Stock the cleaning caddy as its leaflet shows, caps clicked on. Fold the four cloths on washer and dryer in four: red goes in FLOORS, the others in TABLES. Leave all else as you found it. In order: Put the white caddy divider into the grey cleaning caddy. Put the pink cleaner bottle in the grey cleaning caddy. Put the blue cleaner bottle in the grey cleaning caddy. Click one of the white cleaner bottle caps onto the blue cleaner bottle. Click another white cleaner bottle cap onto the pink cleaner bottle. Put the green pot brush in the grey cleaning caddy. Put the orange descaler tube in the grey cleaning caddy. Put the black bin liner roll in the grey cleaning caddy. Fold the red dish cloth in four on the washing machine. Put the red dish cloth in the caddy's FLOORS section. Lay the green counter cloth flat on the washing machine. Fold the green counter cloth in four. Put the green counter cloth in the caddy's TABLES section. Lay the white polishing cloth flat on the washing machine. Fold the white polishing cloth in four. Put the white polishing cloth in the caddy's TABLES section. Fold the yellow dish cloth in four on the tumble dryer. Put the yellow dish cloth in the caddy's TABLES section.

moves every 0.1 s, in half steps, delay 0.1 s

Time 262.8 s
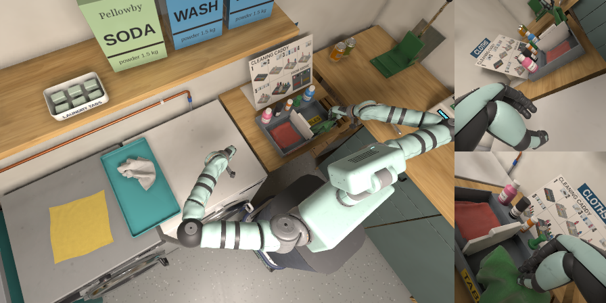C567 R647769413498600501427498569000t512530605i518541605m504542606e721697359 L516768357504600508452509413030t513482604i518440605m503439605e480708267

hold
hold
hold
hold
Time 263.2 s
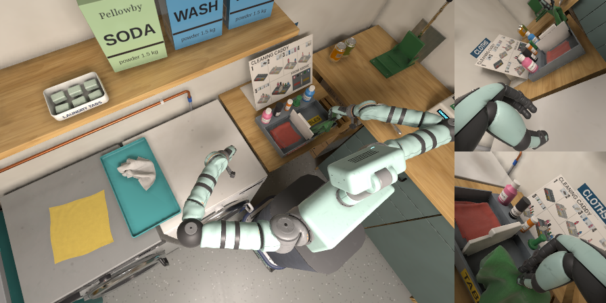C567 R647769413498600501427498569000t512530605i518541605m504542606e721697359 L516768357504600508452509413030t513482604i518440605m503439605e480708267

R500502498
R500508500
R498510500
R498508502
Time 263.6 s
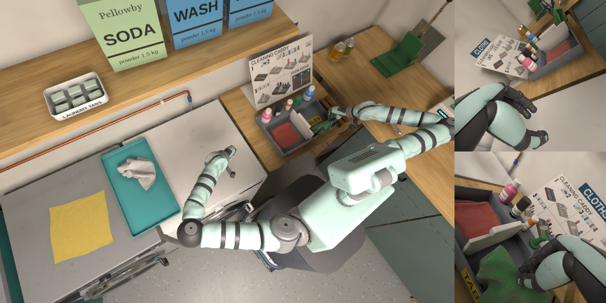C567 R647771413498600501427498569000t512530605i518541605m504542606e721697360 L516768357504600508452509413030t513482604i518440605m503439605e480708267

R494506511e487488527
R487508519502504500500
R484508522
R484506523500504500500
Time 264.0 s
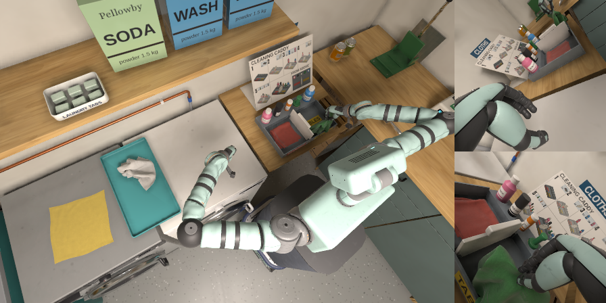C567 R644773417498600502428498570000t512530605i518541605m504542606e718695365 L516768357504600508452509413030t513482604i518440605m503439605e480708267

R486506523500506500500
R488504521
R492500510500502500500
hold
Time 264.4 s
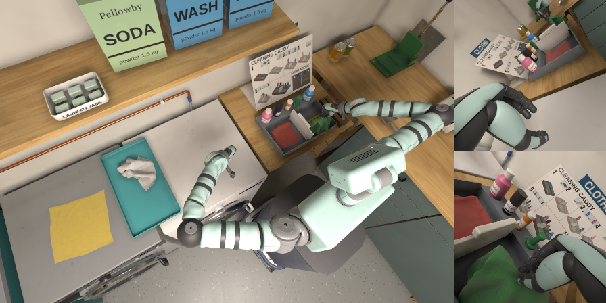C567 R641775422499600501431498572000t512530605i518541605m504542606e714694373 L515768358504600508452508413030t513482604i518440605m503439605e480708267

R500496498
hold
hold
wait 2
R497504505500502500500
